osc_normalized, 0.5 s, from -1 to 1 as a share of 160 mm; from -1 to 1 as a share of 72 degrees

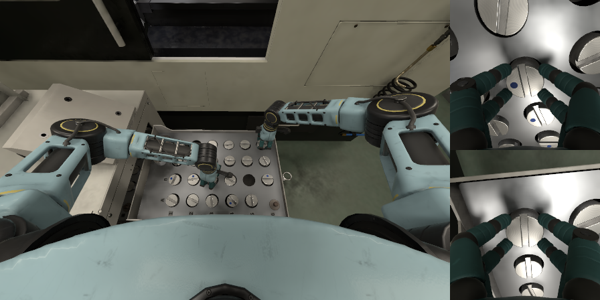R 499 -189 49, -1 0 -100, -100 9 1, 31, tips 18 -24 131, 19 23 131, -19 25 131, -19 -25 131. L 318 59 49, 0 0 -100, -95 32 0, 31, tips 19 24 130, 19 -24 130, -19 -25 131, -19 25 131. Base. Head 0 62. Camera 119 0 697, 47 0 -89, 0 -100 0

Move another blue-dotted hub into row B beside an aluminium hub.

[0.004, 0.001, -0.017, 0.000, -0.004, 0.006, 0.71, 0.001, -0.022, 0.011, 0.000, 0.042, 0.018, 0.000, 0.036, 0.012, 0.000, -0.037, 0.016, 0.001, -0.001, -0.017, -0.003, -0.001, 0.026, 0.70, 0.002, 0.018, 0.003, 0.000, -0.028, 0.009, 0.000, -0.027, 0.009, 0.000, 0.033, 0.010, 0.000, 0.000, 0.000, 0.000, 0.000]
